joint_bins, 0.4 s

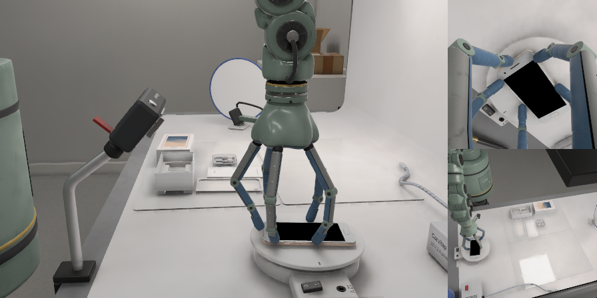R joints 47 22 3 18 -4 15 1, 362 -408 58, -1 0 -100, 63 -77 -1, 89, tips 0 -31 188, 35 -11 191, 36 49 192, -35 49 192, -34 -11 191. Torso joints 173. Camera -144 -754 368, 70 65 -29, 67 -74 -1

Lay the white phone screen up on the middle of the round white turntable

128 128 128 128 128 128 128 91 128 122 130 136 125 131 131 132 129 125 132 129 120 125 131 128
